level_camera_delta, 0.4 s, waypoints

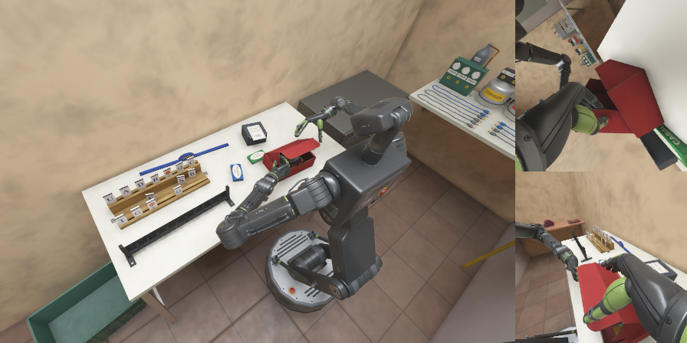R 318 853 908, -18 70 -69, -98 -16 10, 96, tips 15 -13 123, 21 106 124, 4 106 125, -12 107 122, -28 104 102. L 181 976 843, -13 19 97, -99 -8 -12, 0, tips 14 -37 124, 17 -50 124, 5 -49 125, -12 -52 120, -29 -50 110. Base. Camera 1087, 6 78 62, 100 -8 0

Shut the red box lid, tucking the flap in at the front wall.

R478507474473510488500t500500500i500500500m500500500r500499499l500500500 L501501500500500500500t500484494i502513494m499506496r500500500l502503499 B500500500
